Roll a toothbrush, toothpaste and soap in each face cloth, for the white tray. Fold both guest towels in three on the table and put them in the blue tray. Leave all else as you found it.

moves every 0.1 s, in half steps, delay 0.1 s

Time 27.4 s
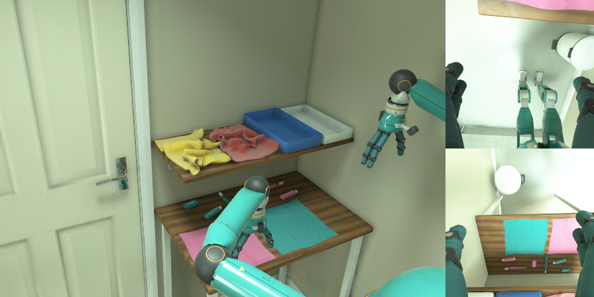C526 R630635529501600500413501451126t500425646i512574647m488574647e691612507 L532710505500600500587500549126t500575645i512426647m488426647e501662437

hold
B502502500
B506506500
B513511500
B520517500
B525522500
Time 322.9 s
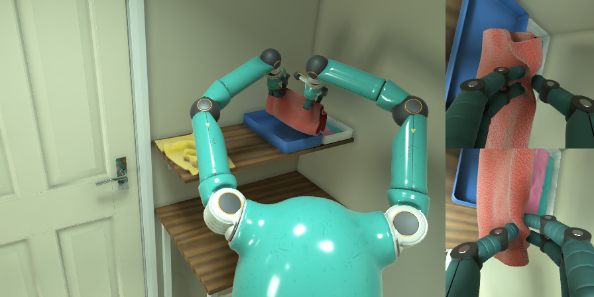C526 R587621602519574564559439553006t500490645i512512646m488513646e637596523 L562621631532569565555431547005t500521645i512498645m488499646e492611548

R459504564508516502500 L479504583511514497500
R459504564509512501500 L480502581510512499500
R461504561509510501500 L479504574510510499500
R464502556508510502500 L482502566510508499500
R473502542506506501500 L484502551508506498500
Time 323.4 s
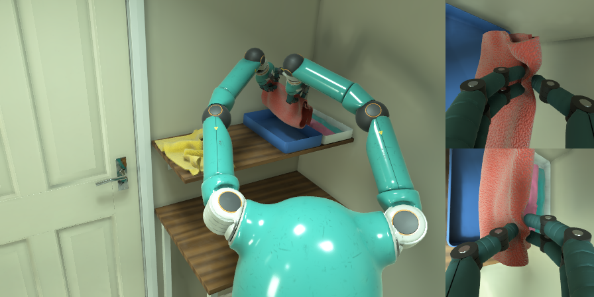C526 R577622618525571566566437542006t500490645i512513646m488513646e614603530 L557622650541563566558426535005t500521645i512498645m488499646e501619554

R486502520504502500500 L492502525
L498500508
L500498500502498501500
hold
hold
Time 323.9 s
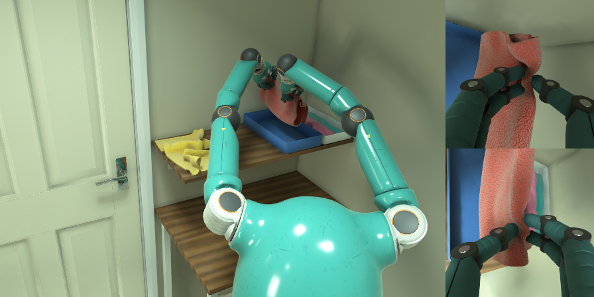C526 R574622623527569567568437538006t500490644i512513646m488513646e604608532 L556622657543561567558425530005t500521645i512498645m488499646e508620555

hold
hold
hold
hold
hold
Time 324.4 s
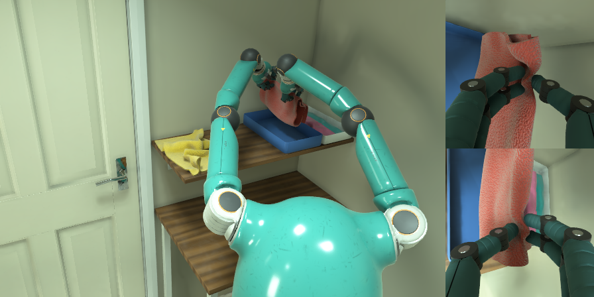C526 R574623623527569567568437538006t500490644i512513646m488513646e605608532 L555622657543561567558425531005t500521645i512498645m488499646e508621555

hold
hold
hold
hold
hold
hold
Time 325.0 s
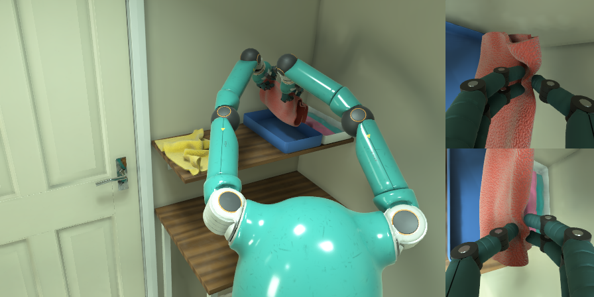C526 R574623623527569567568437538006t500490644i512513646m488513646e605608532 L555622657543561567558425531005t500521645i512498645m488499646e508621555

hold
hold
R514508508498502499500 L514512508502498501500
R529518517498502496500 L527524516503496502500
R538524523498504496500 L536534522503494502500
R539524521499504497500 L534532520503494502500
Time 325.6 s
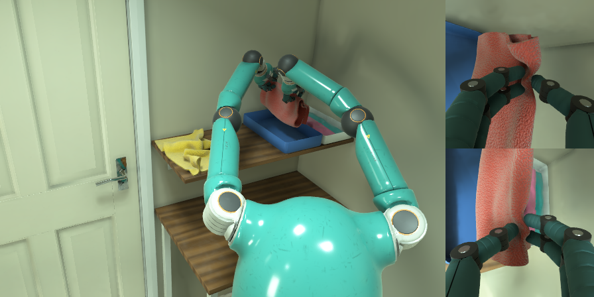C526 R576624625528569566567436538006t500490644i512513646m488513646e605609533 L558625659542560568558425531005t500521645i512498645m488500646e510622555

R535526519499504495500 L532532517505494503500
R534530518497504493500 L529532515505494503500
R531534518496504495500 L527538516503494502500
R533534519498504496500e513510510 L526538518503494502500
R529534517498504496500e509510508 L526536515503496502500
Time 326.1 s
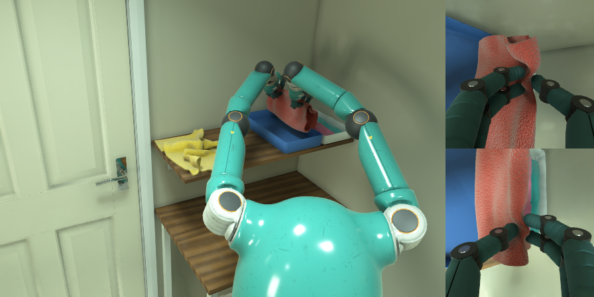C526 R586632630533570563566435537006t500490644i512513646m488513646e610613536 L566634663537559572558425531005t500521645i512498645m488500646e517626557

R524528514497504498500 L522532511
R521528512498504499500 L515532509502498501500
R517528510498504499500 L514530511502498501500
R512518507498502499500 L512518507
hold
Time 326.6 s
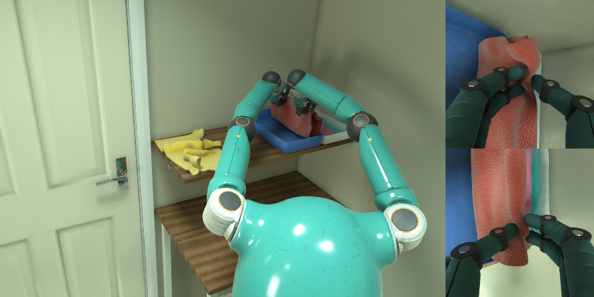C526 R592641634537570560566434536006t500490644i512513646m488513646e612616539 L572643666534558574558425531005t500521645i512498645m488500646e523631558

hold
L498500499
hold
hold
hold
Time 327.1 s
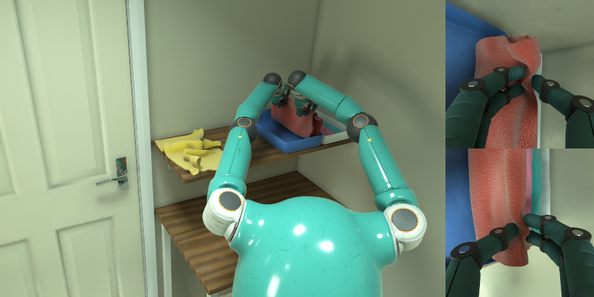C526 R593641635537571560566434537006t500490644i512513646m488513646e612617539 L572644667534557574558425531005t500521645i512498645m488500646e523631558

hold
hold
hold
hold
hold
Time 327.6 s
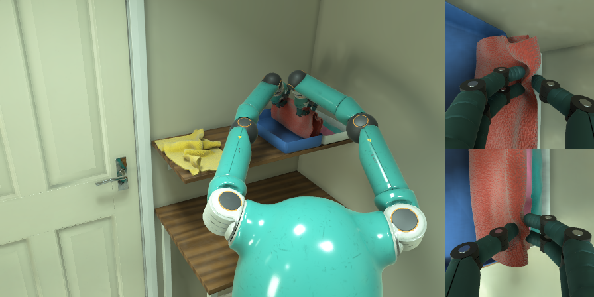C526 R593641635537571560566434537006t500490644i512513646m488513646e612617539 L572644667534557574558425531005t500521645i512498645m488500646e523631558

hold
hold
hold
hold
hold
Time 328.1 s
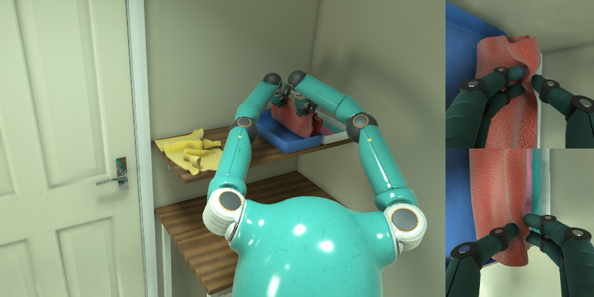C526 R593641635537571560566434537006t500490644i512513646m488513646e612617539 L572644667534557574558425531005t500521645i512498645m488500646e523631558

hold
hold
hold
hold
R506510501498502499500 L505508503
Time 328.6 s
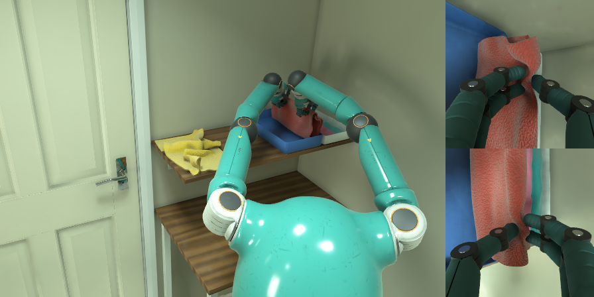C526 R593641635537571560566434537006t500490644i512513646m488513646e612617539 L572644667534557574558425531005t500521645i512498645m488500646e523631558

R510520503 L507518504
R495528497493502503500 L496526500497500505500
R473528486490504508500 L477526491492502509500
R456534476489504510500 L462528482487504513500
R449540472488502512500 L456534476484504519500
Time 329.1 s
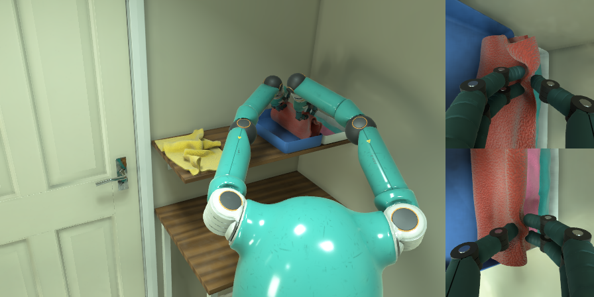C526 R593646634537573557567436538006t500490644i512512646m488513646e611619540 L572648667533559573560427532005t500521645i512498645m488500646e521633558

R450544470486504515500 L457538474482504522500
R452546471483504518500 L460540476479504523500
R459542475483504518500 L465538481478504522500
R466534480485502517500 L471532485479504520500
R481520489491502511500 L485518491488504512500t500492498
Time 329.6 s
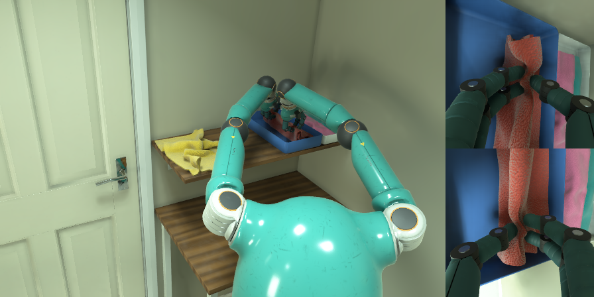C526 R578658626527585545577453543005t500490645i512512646m488513646e606624541 L560659660522577560574447540005t500521645i512498646m488499646e517633559

R494506494 L497504493495502504500
hold
hold
hold
hold
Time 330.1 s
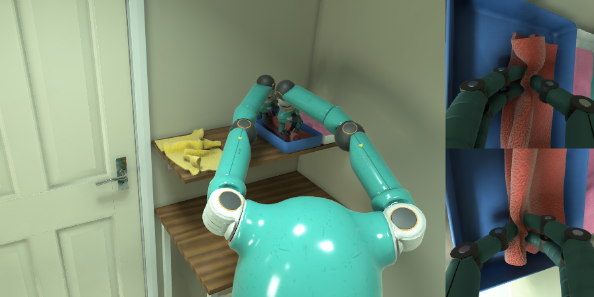C526 R576661625524588541580458544005t500490645i512512646m488513646e605625542 L558661659519581555578453542005t500520645i512498646m488499646e523633558

R497502498496500507500 L496502500501498510500
R493504496492500514500 L493502496501496517500
R492506493490500517500 L492502493500494519500
R494504494491500515500 L491504495500494519500
R495502497 L495504497
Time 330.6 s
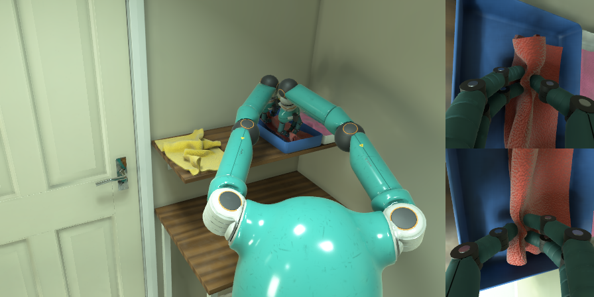C526 R574662624516592537583467546005t500490645i512512646m488513646e605626542 L557661658510582556581460543005t500520645i512497646m488499646e525633558

R497500498498500503500 L497500498501498505500
hold
L503500502
R503500499
L504500505502500501500i500505498
